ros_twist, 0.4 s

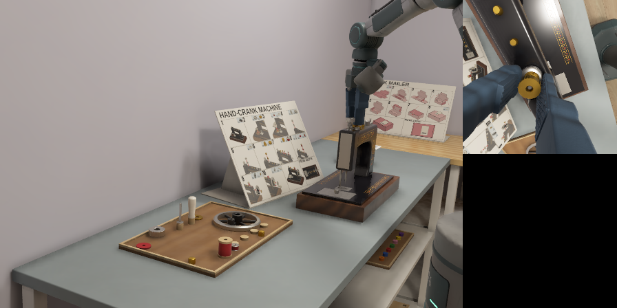R 300 -527 255, 0 0 -100, -44 90 0, 23. Base. Camera 498 1157 521, 10 -97 -23, -99 -11 5

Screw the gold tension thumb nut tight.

twist: {linear: {x: 0.022, y: -0.001, z: 0.000}, angular: {x: 0.01, y: 0.03, z: -2.13}}
gripper: {position: 0.018}
cmd_vel: {linear: {x: 0.000, y: 0.000}, angular: {z: 0.000}}
